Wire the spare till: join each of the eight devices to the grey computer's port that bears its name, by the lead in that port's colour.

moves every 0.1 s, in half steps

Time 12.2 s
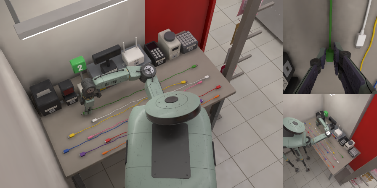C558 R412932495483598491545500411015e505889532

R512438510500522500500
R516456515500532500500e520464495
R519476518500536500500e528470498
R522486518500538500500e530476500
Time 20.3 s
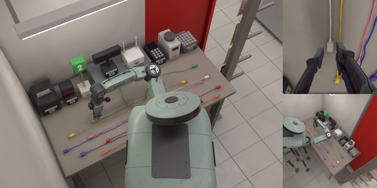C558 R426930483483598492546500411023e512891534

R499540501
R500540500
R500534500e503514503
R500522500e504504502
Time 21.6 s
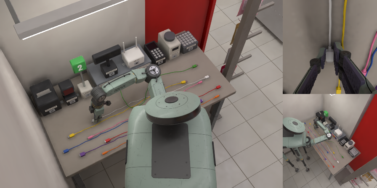C558 R426939483483598492545500411016e512895534

hold
hold
hold
hold
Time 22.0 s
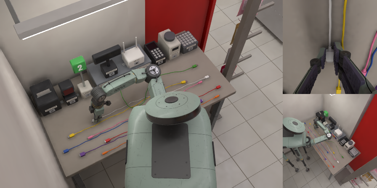C558 R426939483483598492546500411015e512895534

R499476499
R499452501500502500500
R507438513500510500500
R516440526500522500500
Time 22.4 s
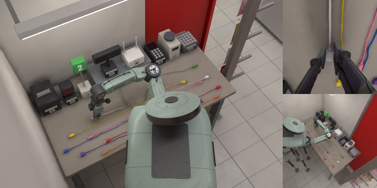C558 R426931484483598492543500410015e512891534

R527456538499532499500e541470500
R532474547499538499500e551476502
R534488548500540500500e554484502
R534490548500540500500e552486501
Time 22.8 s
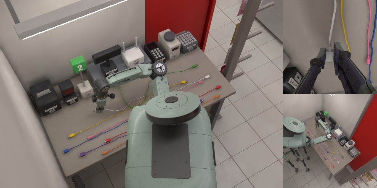C558 R432924493481598496519500402015e522886534

R534490548500540500500e551486499
R532488547500538500500
R535488547501538499500
R539490551501540499500
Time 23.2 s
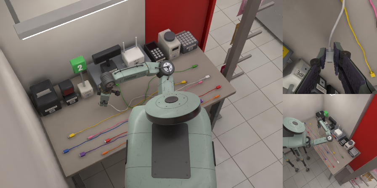C558 R439922503481598502491500400015e532884534

R547492554500540500500
R557494559500538500500
R570496564500538500500e581496485
R580498565501538499500e588498481
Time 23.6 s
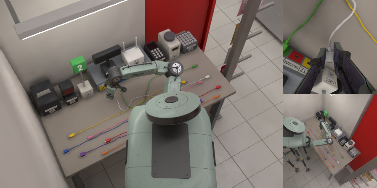C558 R451920515482598507463500407015e547883532

R591502569501536499500e596508477
R596506569499530499500e597516473
R598510567499526499500
R598510565501524499500
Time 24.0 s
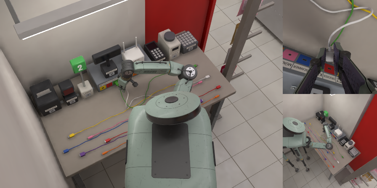C558 R470921529484598510443499418015e567886527

R598510562501522499500
R601512562501520499500e580524456
R601512562501520499500e574522453
R598512562501520499500e568522453
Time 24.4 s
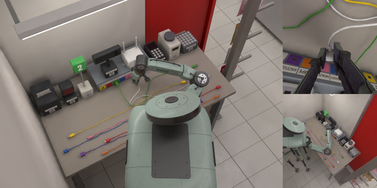C558 R491924542486598514431500427015e584892518

R598510562499520499500e558524457
R594512563499522499500e548520461
R579522568500526500500e535520470
R554530570501526499500e512510489
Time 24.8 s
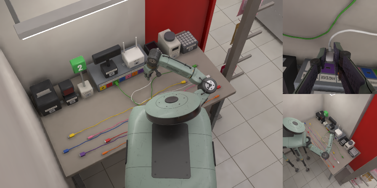C558 R510927555488598515421499439015e594897510

R522532565501524499500
R497530549501520499500
R490520528501512499500
hold
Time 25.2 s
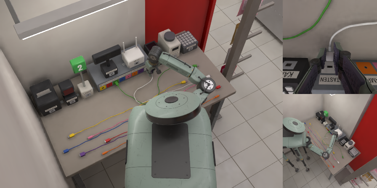C558 R512933566491598516413500451015e592898512

R497500500
R497498500501500501500
hold
R493498507503500503500
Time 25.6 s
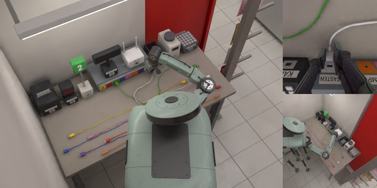C558 R512932566490598517413500451015e592898512

R487496515506500503500
R485496522
R486498524
R486500526
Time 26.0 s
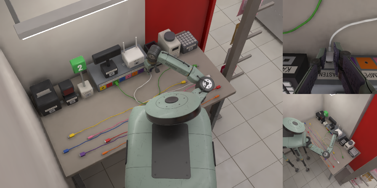C558 R510932568490598517413500451015e590898514

R483500535506500503500
R483502535
R485504531
R489506521
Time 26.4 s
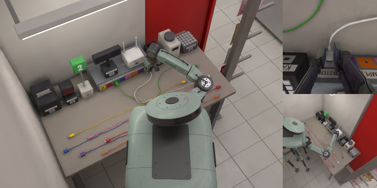C558 R510931569492599515413500450015e588898515

R494506511
R494504508
hold
hold
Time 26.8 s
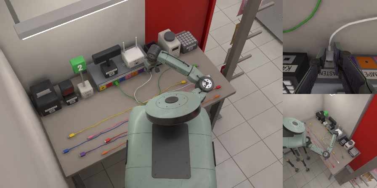C558 R510932569490598518413500451015e590899514

R497502503
R502504496e513500488
R505502487
R509500481
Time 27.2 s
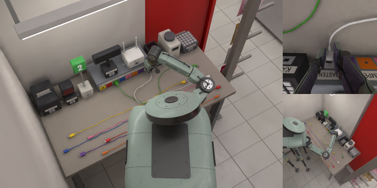C558 R510932568489597520413500451015e592899512

hold
hold
R500502500
hold
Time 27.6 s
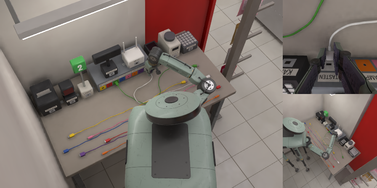C558 R511932566489597520413500451015e593899511

hold
hold
R500496503496500498500
R498494507493500495500
R497494508492502494500
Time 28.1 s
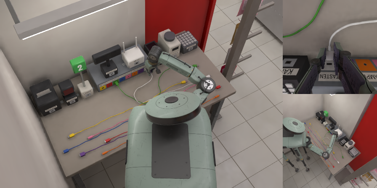C558 R511931567490598517413500451015e591898512

R495496510492502494500
R494496517
R491498522
R488500525
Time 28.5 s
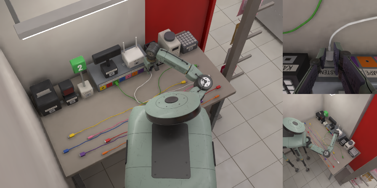C558 R510931570493599513412500452015e587896516

R486500524
R488500525
R489500521
R497502508
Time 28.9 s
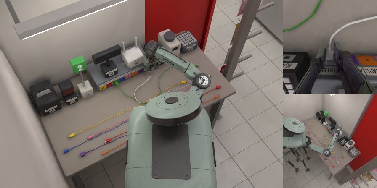C558 R509930570494599510413500451016e585896517

R503502500
R501502499506500503500
R501500499
R500500500
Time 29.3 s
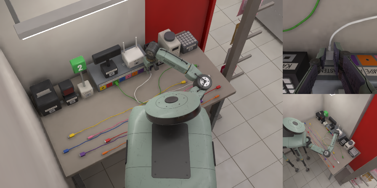C558 R509931570493599513412500452015e587897516

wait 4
R501500499
hold
hold
R501498499500500500510
R500500500500500500507e503494497
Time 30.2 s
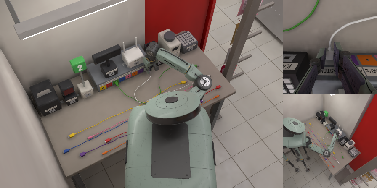C558 R509931570492599514413500452015e587897516

R500508500
R501514499
R501516499
R500514500497500500492
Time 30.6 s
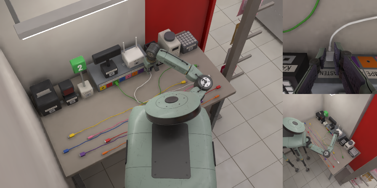C558 R510933570492599514412500452020e588897515

R499502501500500500480
R500498500500500500500
hold
hold
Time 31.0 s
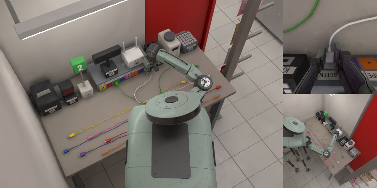C558 R509933570492599514413500452016e588897516

hold
hold
hold
hold
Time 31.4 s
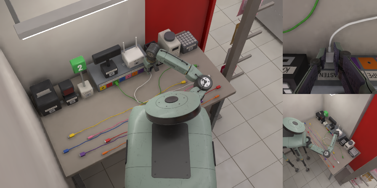C558 R509933570492599513413500452015e588897516

hold
R499498501
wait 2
R497498508
R494498514
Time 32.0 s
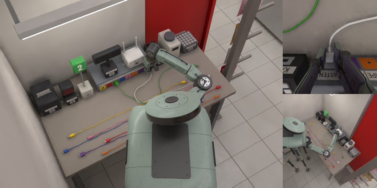C558 R509933570493599512413500451015e587897516

R491498519
R489498521
R492498518
R494498517504500502500
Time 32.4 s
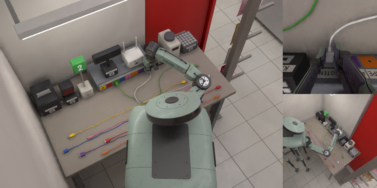C558 R509933571493599511413499451015e586897517

R498498504
R505500493
R505498490
R505498490
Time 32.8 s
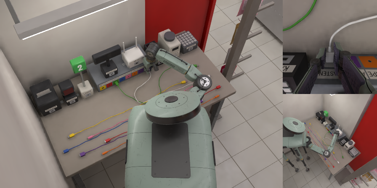C558 R509933571492599514412500452015e587898516

hold
hold
R503498494499500499510
hold
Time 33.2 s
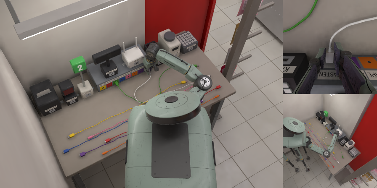C558 R509933570492599514412500452020e588898516

R503498497
hold
R501498499
R503480492
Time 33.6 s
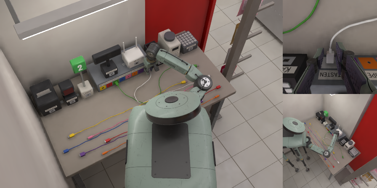C558 R510932570493599513412500452025e588898516

R508462482e505474490
R518446464500490500500e520452471
R526442446500480500505e534448455
R515454428500472500500e534466457
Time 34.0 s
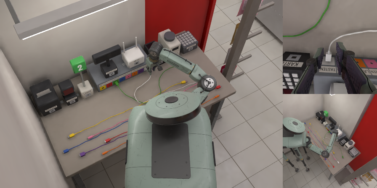C558 R514921561491599513417500444029e592890510

R495470418500466500500e524490473
R461486416499466501500e502496496
R434494420499466501500
R415500426499468501500
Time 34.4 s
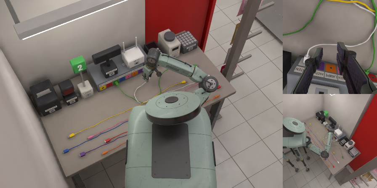C558 R505919544488599511433500426030e593888508

R411504430500470500500
R411504433500472500500e447482540
R411502433499472501500
R411502433499472501500
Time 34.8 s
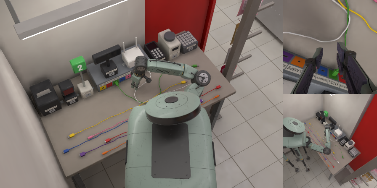C558 R486919530486599508449500414030e583885517

R412504434499472501500
R411504433500472503500
R411502433500472503500e419482537
R413502433499472501500e414478531
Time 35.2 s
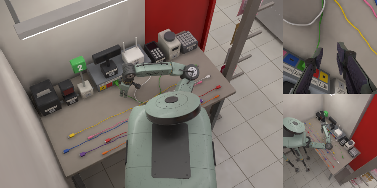C558 R468920516484599506468500405030e567881525

R412502432499472501500e407480529
R409504431500472503500e401484526
R411502433500472503500e399486520
R413504433500472503500e398488513
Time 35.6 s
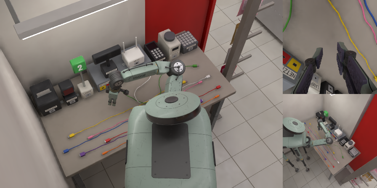C558 R450920502483599502487500401030e546877530

R411502433500472503500e394490509
R411502433500472503500e388496503
R411502433500472503500e382524505
R413504433500472503500e381528498
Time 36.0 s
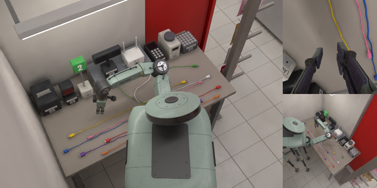C558 R431921487482598499508500400030e522877531

R413504433499472501500e390516487
R413502433499472501500e396502476
R412504434500472503500e398504469
R415506437500474503500e405504465
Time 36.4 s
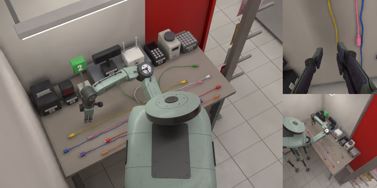C558 R413922474483598495528500404030e500879527

R418510437500474503500e410508461
R426514443500476503500e421510462
R430520448500478503500e429514462
R439524455500482503500
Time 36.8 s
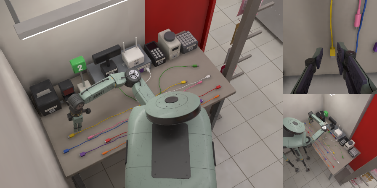C558 R398925462483598492543500410030e482881519

R455520466500486503500
R474512481500490503500
hold
R499500501500500500500
